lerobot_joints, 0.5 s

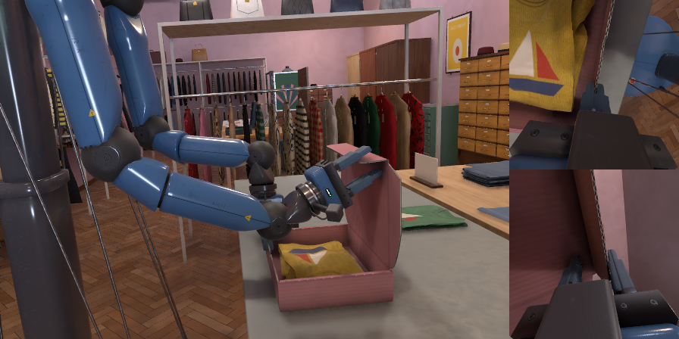R joints -6 1 66 -3 48 -90, 601 -149 281, 90 14 42, -42 0 91, 42. L joints -26 1 83 9 -80 -66, 404 23 59, 1 -17 -99, -100 2 -1, 3. Torso joints 844. Base. Camera 325 -892 430, 6 98 -19, 99 -8 -7
{"right_j1.pos": -6.3, "right_j2.pos": 1.1, "right_j3.pos": 66.0, "right_j4.pos": -3.2, "right_j5.pos": 47.6, "right_j6.pos": -90.4, "right_grip.pos": 45, "left_j1.pos": -25.7, "left_j2.pos": 1.4, "left_j3.pos": 83.2, "left_j4.pos": 8.5, "left_j5.pos": -80.3, "left_j6.pos": -66.3, "left_grip.pos": 3, "t1.pos": 843.5, "forward.pos": 0.0, "left.pos": 0.0, "turn_left.pos": 0.0}

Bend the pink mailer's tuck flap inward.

{"right_j1.pos": -6.3, "right_j2.pos": 1.3, "right_j3.pos": 65.7, "right_j4.pos": -3.1, "right_j5.pos": 47.8, "right_j6.pos": -90.4, "right_grip.pos": 62, "left_j1.pos": -25.5, "left_j2.pos": 1.3, "left_j3.pos": 83.3, "left_j4.pos": 9.0, "left_j5.pos": -80.3, "left_j6.pos": -67.0, "left_grip.pos": 0, "t1.pos": 843.5, "forward.pos": 0.0, "left.pos": 0.0, "turn_left.pos": 0.0}
